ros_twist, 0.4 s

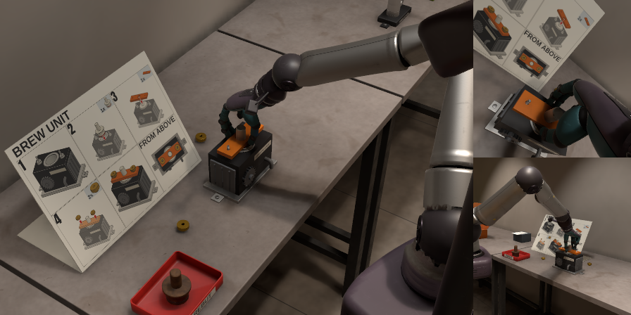R 620 21 124, 0 0 -100, 95 31 0, 41, tips 14 18 124, 24 74 125, 6 74 125, -10 42 56, -22 42 51. Base. Camera -381 792 1167, 60 -45 -66, -61 -79 0

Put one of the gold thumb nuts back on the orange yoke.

twist: {linear: {x: 0.042, y: -0.001, z: 0.117}, angular: {x: 0.00, y: 0.00, z: 0.02}}
gripper: {position: 0.054}
thumb: {thumb_x: 0.002, thumb_y: -0.010, thumb_z: 0.000}
index: {index_x: 0.000, index_y: 0.009, index_z: 0.000}
middle: {middle_x: 0.000, middle_y: 0.011, middle_z: 0.000}
ring: {ring_x: 0.000, ring_y: -0.002, ring_z: 0.020}
little: {little_x: -0.001, little_y: -0.002, little_z: 0.015}
cmd_vel: {linear: {x: 0.000, y: 0.000}, angular: {z: 0.000}}
